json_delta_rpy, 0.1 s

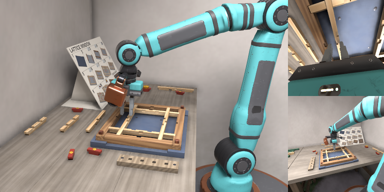R 518 106 862, 0 1 -100, -99 11 0, 23. Camera 398 1089 1264, 5 -95 -32, -100 -7 4

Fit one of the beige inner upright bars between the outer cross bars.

{"arm": {"position": {"x": 21.6, "y": 5.1, "z": 3.2}, "rotation": {"roll": -0.2, "pitch": 0.4, "yaw": 0.5}}}
